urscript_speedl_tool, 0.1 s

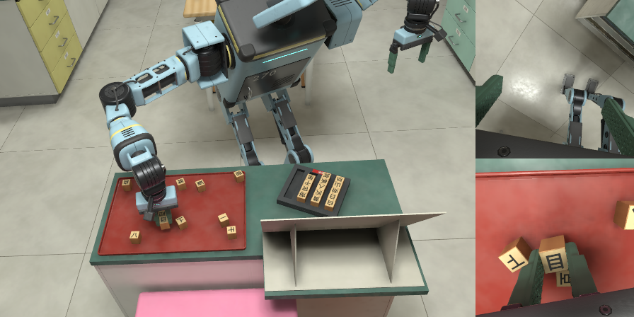R -302 1000 756, -1 100 1, -98 -1 -19, 25. L 481 774 1160, 0 100 0, -92 0 -40, 110. Base. Camera 1056, -6 71 71, 100 8 0

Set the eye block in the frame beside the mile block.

speedl(in_tool([-0.005, -0.035, -0.092, 0.00, 0.01, 0.04]), a=5) # right
rq_move(255) # right
speedl(in_tool([0.000, 0.000, 0.000, 0.00, 0.00, 0.00]), a=5) # left
rq_move(0) # left
set_base([0.000, 0.000, 0.00])
